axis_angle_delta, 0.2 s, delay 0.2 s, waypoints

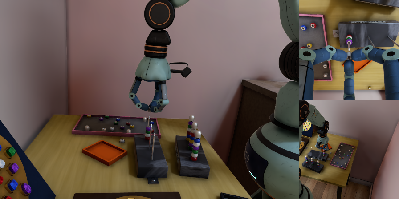R 376 23 943, 0 -1 -100, 33 95 -1, 10, tips 0 -13 132, 11 7 132, -11 6 132. Base. Camera 343 601 1150, 6 -95 -29, -99 -9 9

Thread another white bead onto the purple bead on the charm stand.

position: -0.1 0.0 -1.8; rotation: 0.43 0.90 0.11 0.2; gripper: 0.6; thumb: 0.0 0.1 0.0; index: -0.1 -0.1 -0.1; middle: 0.1 0.0 0.0
base: 0.0 0.0 0.0
